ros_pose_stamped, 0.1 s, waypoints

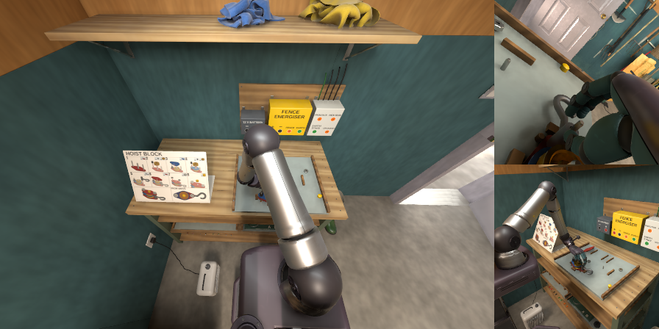R 473 -3 77, -3 -38 -93, -1 -93 38, 19, tips 15 38 123, 26 68 125, 8 77 129, -10 43 56, -22 42 51. Base. Camera 19 157 864, 63 2 -78, 3 -100 0
pose: {position: {x: 0.4726, y: -0.0029, z: 0.0772}, orientation: {x: 0.981, y: -0.008, z: -0.013, w: 0.193}}
gripper: {position: 0.0192}
thumb: {thumb_x: 0.0152, thumb_y: 0.0384, thumb_z: 0.1226}
index: {index_x: 0.0256, index_y: 0.0681, index_z: 0.1252}
middle: {middle_x: 0.0078, middle_y: 0.0771, middle_z: 0.1286}
ring: {ring_x: -0.0100, ring_y: 0.0430, ring_z: 0.0557}
little: {little_x: -0.0220, little_y: 0.0421, little_z: 0.0507}
base: {forward: 0.0000, left: 0.0000, turn_left: 0.000}

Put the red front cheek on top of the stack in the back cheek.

pose: {position: {x: 0.4726, y: -0.0020, z: 0.0857}, orientation: {x: 0.981, y: -0.008, z: -0.013, w: 0.192}}
gripper: {position: 0.0198}
thumb: {thumb_x: 0.0153, thumb_y: 0.0384, thumb_z: 0.1223}
index: {index_x: 0.0218, index_y: 0.0682, index_z: 0.1252}
middle: {middle_x: 0.0041, middle_y: 0.0792, middle_z: 0.1256}
ring: {ring_x: -0.0102, ring_y: 0.0433, ring_z: 0.0556}
little: {little_x: -0.0215, little_y: 0.0416, little_z: 0.0510}
base: {forward: 0.0000, left: 0.0001, turn_left: 0.000}
